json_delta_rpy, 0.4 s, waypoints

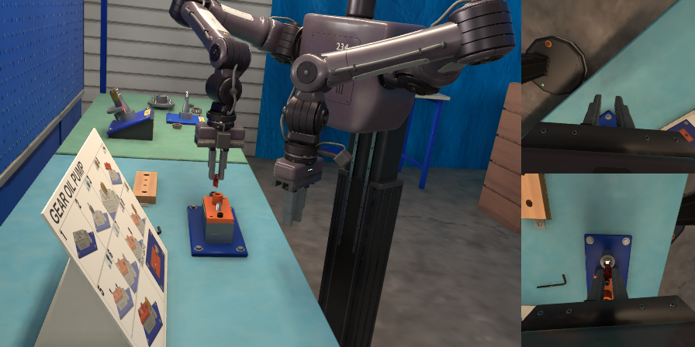R 406 -69 959, 0 -1 -100, -92 38 0, 12. L 422 219 962, 0 0 -100, 97 26 0, 22. Base. Camera 1094 874 1343, -63 -72 -30, -77 63 11

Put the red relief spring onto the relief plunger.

{"right": {"position": {"x": 0.4, "y": -0.9, "z": -4.9}, "rotation": {"roll": 0.2, "pitch": -0.1, "yaw": 0.0}, "grip": 0.08}, "left": {"position": {"x": -0.1, "y": -0.6, "z": 0.3}, "rotation": {"roll": 0.1, "pitch": 0.0, "yaw": 0.0}}}
